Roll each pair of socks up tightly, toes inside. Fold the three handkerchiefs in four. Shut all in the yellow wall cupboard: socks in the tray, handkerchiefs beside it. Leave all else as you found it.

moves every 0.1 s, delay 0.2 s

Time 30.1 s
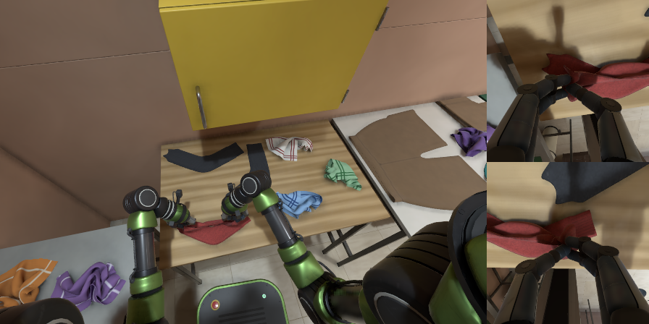C554 R493692323499600500595501531000t500495642i512505644m488504644e552656256 L445692318499600508600502492000t500506642i512496644m488495643e445656232 E491554

R501482493506500501500 L501483493507500501500
R501482492506500501500 L501483492507500501500
R502484491507500501500 L502484491508500501500
R502487490506500501500 L502487489508500501500
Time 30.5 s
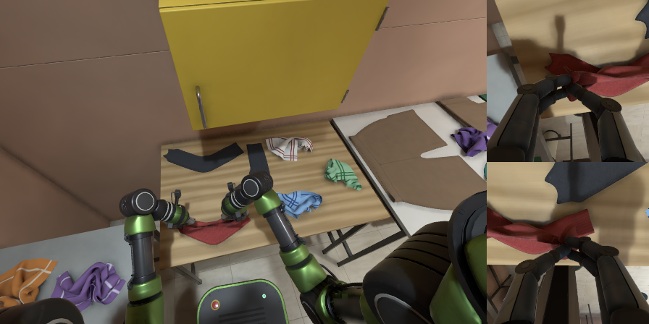C554 R494687322499600505595500531000t500495642i512505644m488504644e553656254 L445687317498599515600504492000t500506642i512496644m488495644e446656229 E491554

R502491488506500501500 L502490488508500501500
R502494487 L502493486507500501500
R502498486 L502495486505500501500
R503499485501500500500 L503498484503500501500
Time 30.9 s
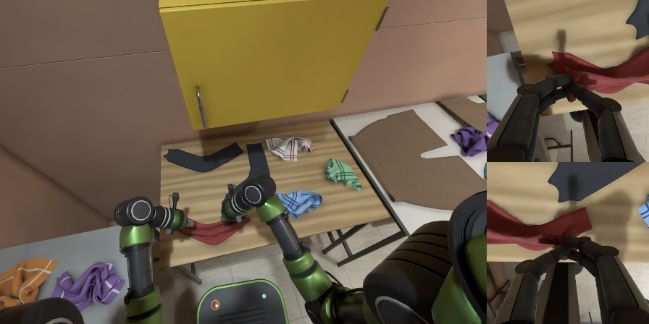C554 R494683319498599512595498531000t500495642i512505644m488504644e555656250 L446683314497597524600505492000t500506642i512496644m488495644e447655223 E491554

R503500483 L503499483
R503499482 L503500481
R503500481 L503500479
R503499482 L503500479
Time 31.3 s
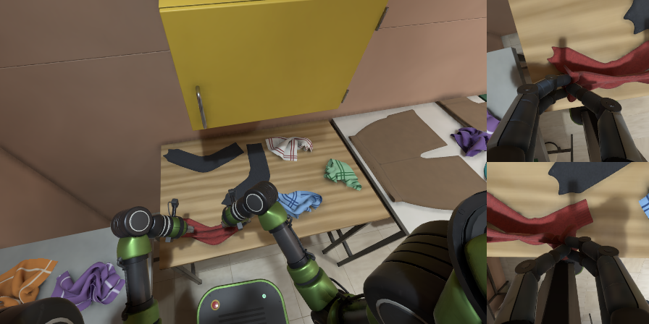C554 R495682314498599514595498531000t500495642i512505644m488504644e558656246 L446682309496596527599507492000t500506642i512496644m488495644e449654216 E491554

R503500483 L503499481
R502500488 L502499487
hold
L501500497
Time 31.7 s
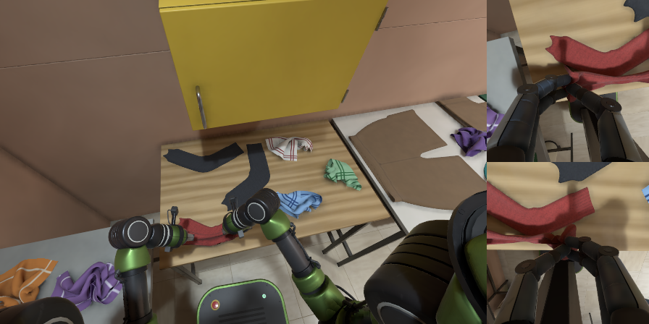C554 R492683310498599514595498531000t500495642i512505644m488504644e559656244 L444683305496596527599507492000t500506642i512496644m488495644e447653211 E491554

hold
hold
hold
hold
